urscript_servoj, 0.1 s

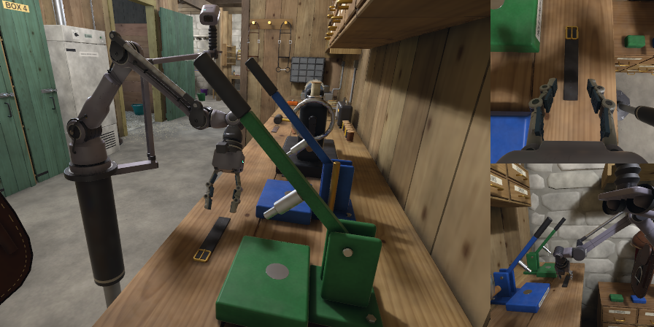R joints -42 40 125 -35 88 88, 494 264 57, 41 -40 -82, -71 -71 0, 56. Camera 1074 -31 409, -80 50 -34, 52 85 3
servoj([-0.7346, 0.6986, 2.1894, -0.6076, 1.5384, 1.5308])
rq_move(121)

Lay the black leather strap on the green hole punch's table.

servoj([-0.7274, 0.7188, 2.2104, -0.6074, 1.5343, 1.5250])
rq_move(128)
